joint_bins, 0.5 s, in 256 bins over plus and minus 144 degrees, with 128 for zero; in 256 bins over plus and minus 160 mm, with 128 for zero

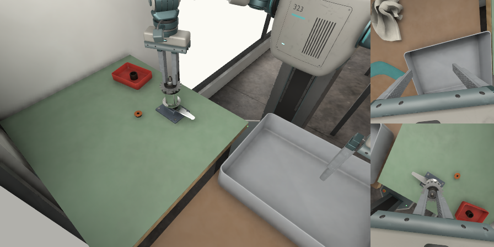R joints 103 44 -92 109 -79 93 -145, 566 -221 1006, 0 1 -100, 50 -87 0, 25. L joints 106 61 -92 110 -79 98 -130, 541 365 1022, 0 0 -100, 0 -100 0, 128. Torso joints 647. Base. Camera 927 256 1459, -44 -49 -75, -74 67 -1

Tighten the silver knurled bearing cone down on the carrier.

131 128 125 128 129 126 180 0 128 128 128 128 128 128 128 255 128 128 128 128
